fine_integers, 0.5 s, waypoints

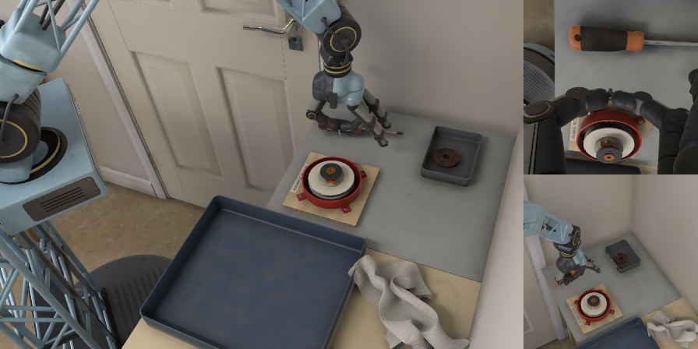R 720 -116 64, 0 0 -100, 76 -65 0, 3, tips 0 -15 158, 30 106 171, 0 11 160, -30 106 171. Base. Camera 276 -908 936, 19 65 -74, 90 -42 -14
71977,-11578,6417,28559,13051,-39,291,0,-1476,15806,3034,10565,17078,0,1145,15965,-3034,10568,17061,0,0,0

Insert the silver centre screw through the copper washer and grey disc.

67282,-17275,10784,27755,14596,-61,0,0,-1164,15623,3034,10557,17086,0,822,15760,-3034,10540,17076,-18,-1,1
